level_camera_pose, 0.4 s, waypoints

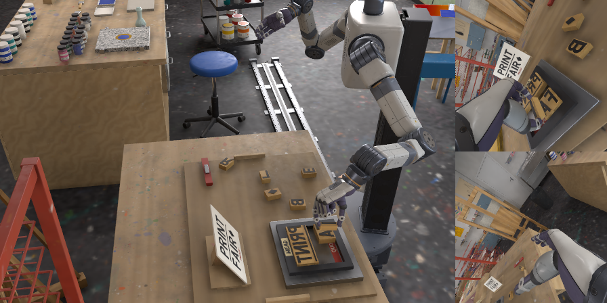R 160 732 1879, -26 14 -95, -89 35 29, 96, tips 15 -12 123, 21 106 124, 4 106 125, -13 107 122, -28 104 102. L 278 994 1018, -1 93 -37, 100 0 -4, 30, tips 15 -15 125, 15 -75 125, 7 -45 63, -10 -43 56, -22 -42 51. Base. Camera 1092, -1 58 81, 100 2 0
R540683720474514405411535529096t500500500i500500500m500500500r500500500l500500500 L570749505499593463600500496030t500500500i500500500m500500500r500500500l500500500 B500500500

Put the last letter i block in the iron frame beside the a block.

L569752497504592462600499509015t501487499i501512498
